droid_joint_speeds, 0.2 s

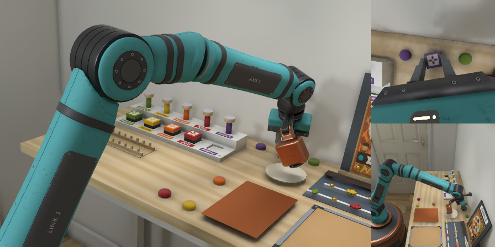R joints 16 23 85 15 54 140, 920 -204 834, 37 11 -92, 29 -96 0, 37. Base. Camera -275 -630 1380, 78 51 -37, 56 -83 5

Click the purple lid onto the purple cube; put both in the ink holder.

[0.01, -0.08, -0.12, 0.04, 0.16, -0.07, 0.75, 0.000, 0.000, 0.00]
